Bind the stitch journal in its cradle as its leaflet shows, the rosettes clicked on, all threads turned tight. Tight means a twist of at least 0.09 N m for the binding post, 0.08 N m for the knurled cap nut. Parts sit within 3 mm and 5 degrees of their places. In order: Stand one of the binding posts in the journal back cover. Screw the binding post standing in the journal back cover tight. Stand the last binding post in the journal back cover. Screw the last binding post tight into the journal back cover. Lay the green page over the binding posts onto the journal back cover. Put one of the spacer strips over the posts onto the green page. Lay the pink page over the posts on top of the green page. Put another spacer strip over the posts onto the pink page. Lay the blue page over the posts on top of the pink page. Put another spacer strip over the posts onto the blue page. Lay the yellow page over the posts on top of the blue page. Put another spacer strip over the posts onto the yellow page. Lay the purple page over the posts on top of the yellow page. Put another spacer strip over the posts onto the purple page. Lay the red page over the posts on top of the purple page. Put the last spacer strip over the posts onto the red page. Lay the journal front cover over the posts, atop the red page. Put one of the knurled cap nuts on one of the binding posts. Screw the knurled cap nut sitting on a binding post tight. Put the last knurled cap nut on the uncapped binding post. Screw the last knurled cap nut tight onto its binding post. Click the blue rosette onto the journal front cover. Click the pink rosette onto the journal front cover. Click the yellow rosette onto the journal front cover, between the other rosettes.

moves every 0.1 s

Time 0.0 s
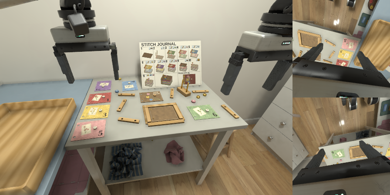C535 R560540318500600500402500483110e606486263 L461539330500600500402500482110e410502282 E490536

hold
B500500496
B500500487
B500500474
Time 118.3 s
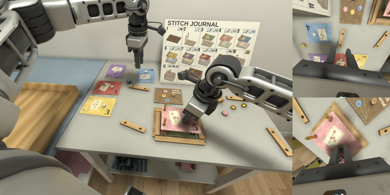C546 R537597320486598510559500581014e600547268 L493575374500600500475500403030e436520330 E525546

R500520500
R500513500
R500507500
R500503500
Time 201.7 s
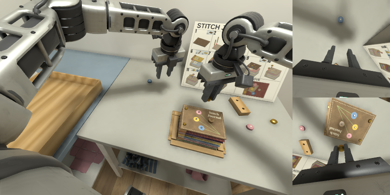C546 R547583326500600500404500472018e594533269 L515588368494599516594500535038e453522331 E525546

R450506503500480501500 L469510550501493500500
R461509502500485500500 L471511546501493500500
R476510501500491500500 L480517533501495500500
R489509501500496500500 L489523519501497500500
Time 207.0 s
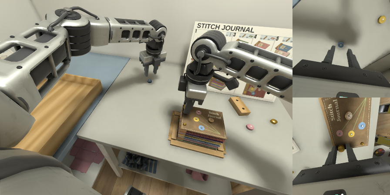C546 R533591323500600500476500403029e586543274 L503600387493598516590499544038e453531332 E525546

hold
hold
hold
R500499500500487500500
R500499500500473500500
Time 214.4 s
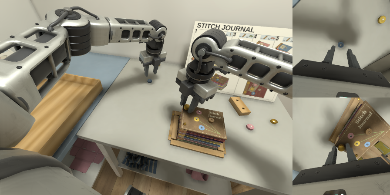C546 R533590323500600500559500419029e586541274 L503600387493598516590499544038e453531332 E525546

R500500500500445500500
R500500500500445500500
R500500500500445500500
R500500500500444500500
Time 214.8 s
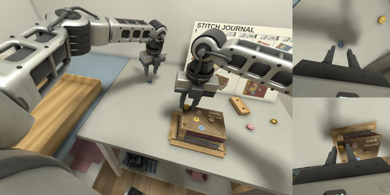C546 R533590323500600500599500489029e586539274 L503600387493598516590499544038e453531332 E525546

R500500500500444500500
R500500500500445500500
R500500500500445500500
R500500500500445500500
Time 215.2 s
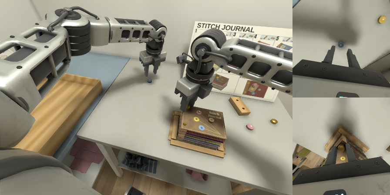C546 R533590323500600500575500566029e586538275 L503600387493598516590499544038e453531332 E525546

R500500500500445500500
R500500500500444500500
R500500500500444500500
R500500500500445500500
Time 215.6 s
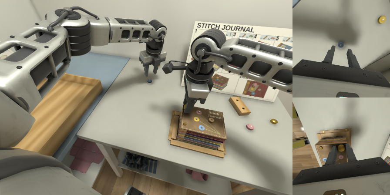C546 R533590323500600500502500600029e586537274 L503600387493598516590499544038e453531332 E525546

R500500500500445500500
R500500500500445500500
R500499500500445500500
R500499500500445500500
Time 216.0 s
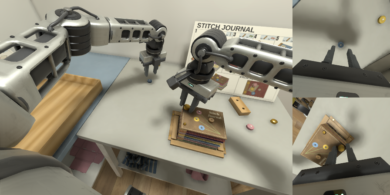C546 R533590323500600501428500570029e587537274 L503600387493598516590499544038e453531332 E525546

R500500500500445500500
R500500500499444500500
R500500500499444500500
R500500500500446500500
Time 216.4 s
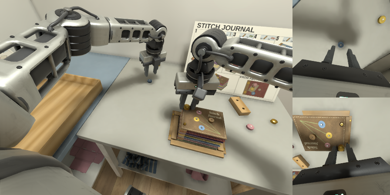C546 R533590323500600500400500494029e587536274 L503600387493598516590499544038e453531332 E525546

R500500500500455500500
R500500500500467500484
R500501500500482500500
hold
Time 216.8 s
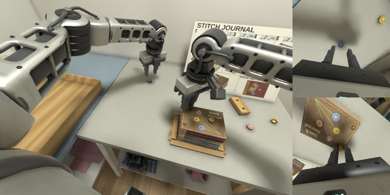C546 R533590323500600500411500454019e587536274 L503600387493598516590499544038e453531332 E525546

R500500500500499500500
R500500500500502500500
R500501500500513500491
R500500500500526500500
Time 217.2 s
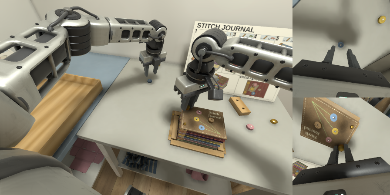C546 R533590323500600500406500466019e587536274 L503600387493598516590499544038e453531332 E525546

R500500500500540500500
R500500500500550500500
R500500500500554500500
R500500500500555500500
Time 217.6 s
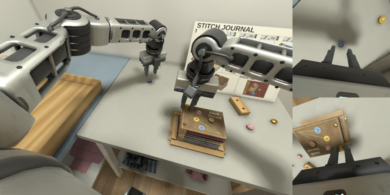C546 R533590323500600500408500538019e587536274 L503600387493598516590499544038e453531332 E525546

R500500500500555500500
R500500500500555500500
R500500500500555500500
R500500500500556500500
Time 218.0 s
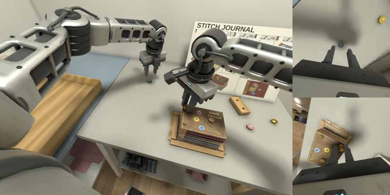C546 R533590323500600500466500594019e587537274 L503600387493598516590499544038e453531332 E525546

R500500500500556500500
R500500500500555500500
R500500500500555500500
R500500500500555500500
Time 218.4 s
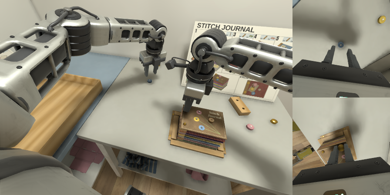C546 R533590323500600500546500589019e587537274 L503600387493598516590499544038e453531332 E525546

R500500500500555500500
R500500500500556500500
R500500500500556500500
R500500500500555500500
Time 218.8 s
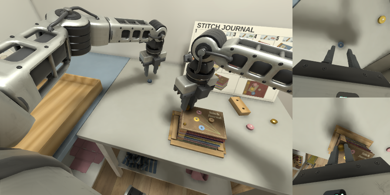C546 R533590323500600500597500526019e586538274 L503600387493598516590499544038e453531332 E525546

R500500500500555500500
R500500500500555500500
R500500500500556500500e499507500
R500500500500556500500
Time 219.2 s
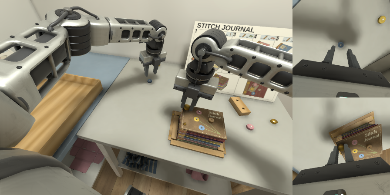C546 R533590323500600500584500446019e586540274 L503600387493598516590499544038e453531332 E525546

R500500500500555500500
R500500500500555500500
R500500500500555500500
R500500500500554500500
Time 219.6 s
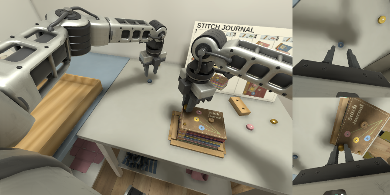C546 R533590323500600500518500402019e586541274 L503600387493598516590499544038e453531332 E525546

R500500500500545500500
R500500500500534500510
R500500500500519500500
hold
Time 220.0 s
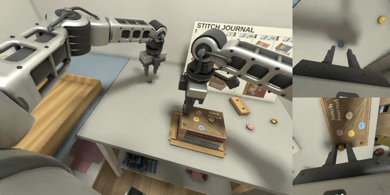C546 R533590323500600500476500403029e586542274 L503600387493598516590499544038e453531332 E525546

hold
hold
hold
R500500500500487500500
R500500500500473500500
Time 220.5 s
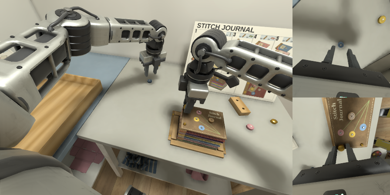C546 R533590323500600500490500401029e586542274 L503600387493598516590499544038e453531332 E525546

R500500500500460500500
R500500500500450500500
R500500500500446500500
R501500500500445500500
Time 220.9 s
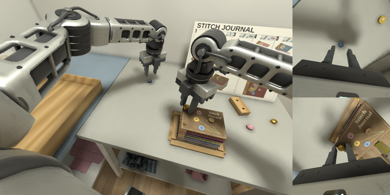C546 R533590323500600500559500419029e586541274 L503600387493598516590499544038e453531332 E525546

R501500500500445500500
R500500500500445500500
R499500500500444500500
R499500500500444500500
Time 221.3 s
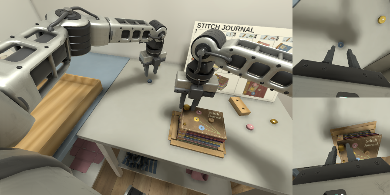C546 R533590323500600500599500489029e586540274 L503600387493598516590499544038e453531332 E525546

R500500500500445500500
R500500500500445500500
R501500500500445500500
R500499500500445500500
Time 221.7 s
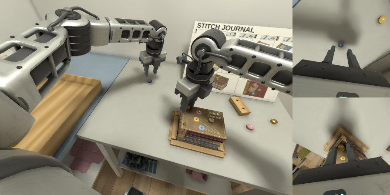C546 R533590323500600500575500566029e586538274 L503600387493598516590499544038e453531332 E525546

R500500500500445500500
R500500500500444500500
R500500500500444500500
R500500500500445500500
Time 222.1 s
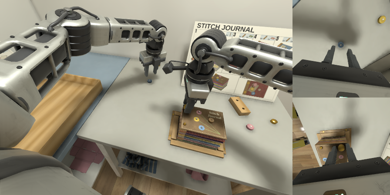C546 R533590323500600501502499600029e586538274 L503600387493598516590499544038e453531332 E525546

R500500500500445500500
R500500500499445500500
R500500500499445500500
R500500500500445500500
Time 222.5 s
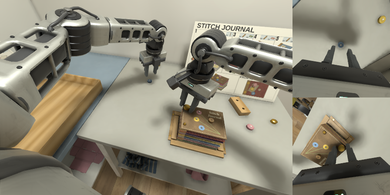C546 R533590323500600500428500570029e586537274 L503600387493598516590499544038e453531332 E525546

R500500500500444500500
R500500500500444500500
R500500500500445500500
R500500500500447500500
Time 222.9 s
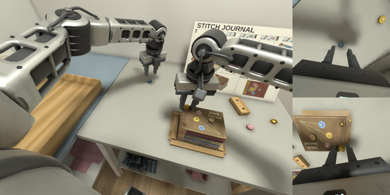C546 R533590323500600500400500494029e587536274 L503600387493598516590499544038e453531332 E525546

R500500500500455500500
R500500500500466500484
R500500500500481500500
hold
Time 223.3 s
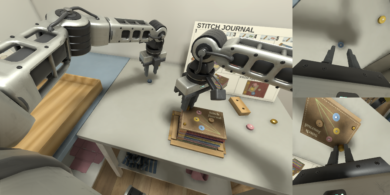C546 R533590323500600500411500454019e587536274 L503600387493598516590499544038e453531332 E525546

hold
R500500500500503500492
R500500500500513500500
R500500500500526500500
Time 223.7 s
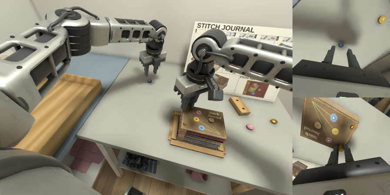C546 R533590323500600500406500466019e587536274 L503600387493598516590499544038e453531332 E525546

R500500500500540500500
R500500500500550500500
R500500500500554500500
R500500500500555500500
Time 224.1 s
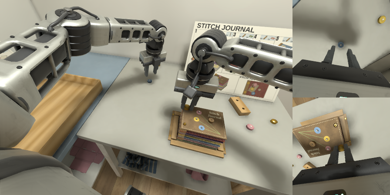C546 R533590323500600500408500539019e587536274 L503600387493598516590499544038e453531332 E525546

R500500500500555500500
R500500500500555500500
R500500500500555500500
R500500500500555500500
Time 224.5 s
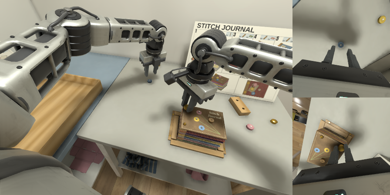C546 R533590323500600500466500594019e587537274 L503600387493598516590499544038e453531332 E525546

R500500500500556500500
R500500500500556500500
R500500500500555500500
R500500500500555500500
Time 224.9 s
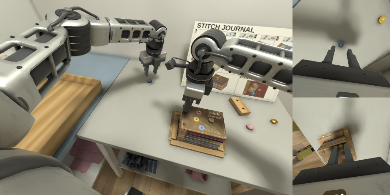C546 R533590323500600500546500589019e586538274 L503600387493598516590499544038e453531332 E525546

R500500500500555500500
R500500500500556500500
R500500500500556500500
R500500500500555500500
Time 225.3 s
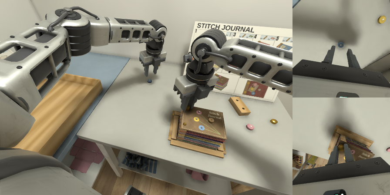C546 R533590323500600500597500526019e586538274 L503600387493598516590499544038e453531332 E525546

R500500500500555500500
R500500500500555500500
R500500500500555500500
R500500500500556500500
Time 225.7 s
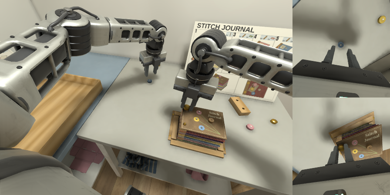C546 R533590323500600500585500447019e586539274 L503600387493598516590499544038e453531332 E525546

R500500500500556500500
R500500500500555500500
R500499500500555500500e499506500
R500499500500554500500
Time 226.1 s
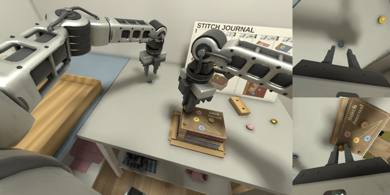C546 R533590323500600500518500402019e586541274 L503600387493598516590499544038e453531332 E525546

R500499500500545500500
R500499500500533500511
R500499500500519500500
hold
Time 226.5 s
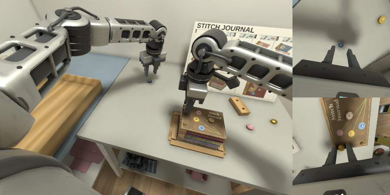C546 R533590323500600500476500403030e586542274 L503600387493598516590499544038e453531332 E525546

hold
hold
hold
R499501500500487500500
R500501500500473500500
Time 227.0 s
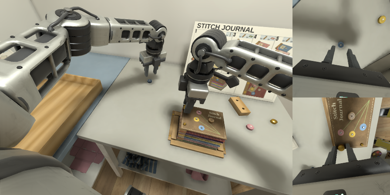C546 R533590323500600500489500401030e586542274 L503600387493598516590499544038e453531332 E525546

R500500500500460500500
R500500500500450500500
R500500500500445500500
R500500500500445500500
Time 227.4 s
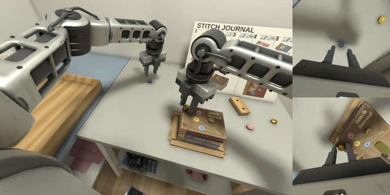C546 R533590323500600500559500420030e586541274 L503600387493598516590499544038e453531332 E525546

R501500500500445500500
R500500500500445500500
R500500500500445500500
R500500500500444500500
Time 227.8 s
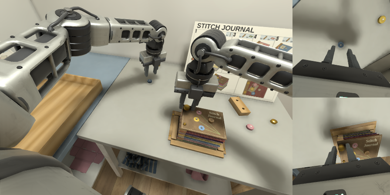C546 R533590323500600500599500489030e586539274 L503600387493598516590499544038e453531332 E525546

R500500500500444500500
R500499500500445500500
R500499500500445500500
R500500500500445500500
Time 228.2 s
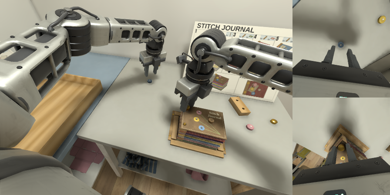C546 R533590323501600500575500566030e586538275 L503600387493598516590499544038e453531332 E525546

R500501500500445500500
R500500500500445500500
R500500500500445500500
R500500500500444500500
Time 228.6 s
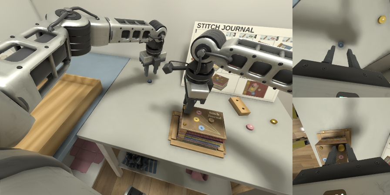C546 R533590323501600500503499600030e586537274 L503600387493598516590499544038e453531332 E525546

R500500500500444500500
R500500500499445500500
R500500500499445500500
R500500500500445500500
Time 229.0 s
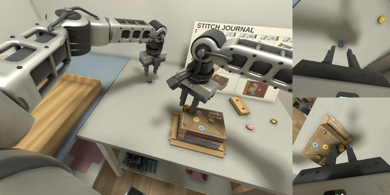C546 R533590323500600500428500569030e586537274 L503600387493598516590499544038e453531332 E525546

R500500500500445500500
R500500500500445500500
R500500500500445500500
R500500500500446500500
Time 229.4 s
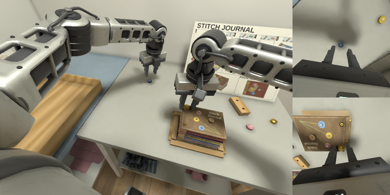C546 R533590323500600500400500494030e587536274 L503600387493598516590499544038e453531332 E525546

R500500500500455500500
R500500500500466500484
R500500500500481500500
hold
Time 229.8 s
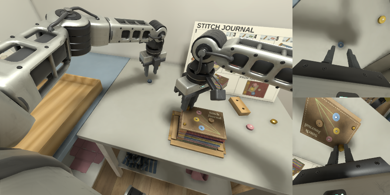C546 R533590323500600500411500454019e587536274 L503600387493598516590499544038e453531332 E525546

hold
R500500500500502500500
R500500500500513500492
R500500500500526500500
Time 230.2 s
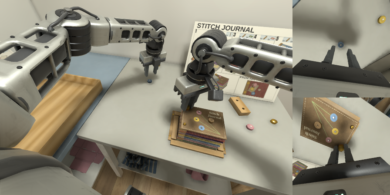C546 R533590323500600500406500466018e587536274 L503600387493598516590499544038e453531332 E525546

R500500500500540500500
R500500500500550500500
R500500500500554500500
R500500500500555500500
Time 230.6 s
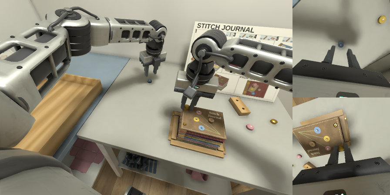C546 R533590323500600500408500538018e587536274 L503600387493598516590499544038e453531332 E525546

R500500500500555500500
R500500500500555500500
R500500500500556500500
R500500500500556500500
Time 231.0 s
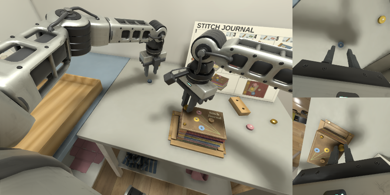C546 R533590323500600500466500594018e587537274 L503600387493598516590499544038e453531332 E525546

R500500500500555500500
R500500500500555500500
R500500500500555500500
R500500500500555500500
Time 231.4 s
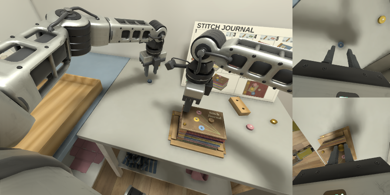C546 R533590323500600500546500589018e586537274 L503600387493598516590499544038e453531332 E525546

R500500500500556500500
R500500500500556500500
R500500500500555500500
R500500500500555500500
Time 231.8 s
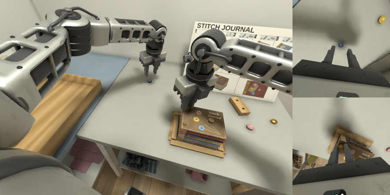C546 R533590323500600500597500526018e586538274 L503600387493598516590499544038e453531332 E525546

R500500500500555500500
R500500500500555500500
R500499500500556500500
R500499500500556500500
